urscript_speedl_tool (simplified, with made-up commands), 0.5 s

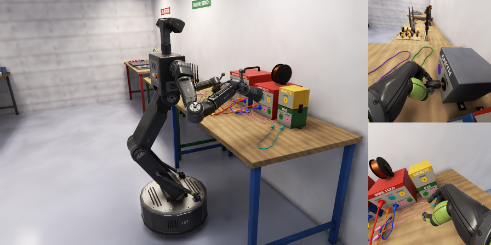R 411 435 1582, 17 61 77, 98 1 -22, 18, tips 15 23 125, 15 70 126, 6 44 75, -10 40 67, -22 39 60. L 311 597 2383, 57 75 35, 52 1 -85, 5, tips 10 -34 124, 16 -63 125, 7 -45 63, -10 -43 56, -22 -42 51. Base. Camera 1457, -2 34 94, 100 5 0

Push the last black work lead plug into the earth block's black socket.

right: speedl(in_tool([0.000, 0.000, 0.000, 0.00, 0.00, 0.00]), a=5)
right: rq_move(205)
right: set_thumb([0.000, 0.000, 0.000])
right: set_index([0.000, 0.000, 0.000])
right: set_middle([0.000, 0.000, 0.000])
right: set_ring([0.000, 0.000, 0.000])
right: set_little([0.000, 0.000, 0.000])
left: speedl(in_tool([0.009, 0.004, 0.007, 0.00, 0.00, 0.00]), a=5)
left: rq_move(255)
left: set_thumb([0.000, 0.000, 0.000])
left: set_index([0.000, 0.000, 0.000])
left: set_middle([0.000, 0.000, 0.000])
left: set_ring([0.000, 0.000, 0.000])
left: set_little([0.000, 0.000, 0.000])
set_base([0.000, 0.000, 0.000])
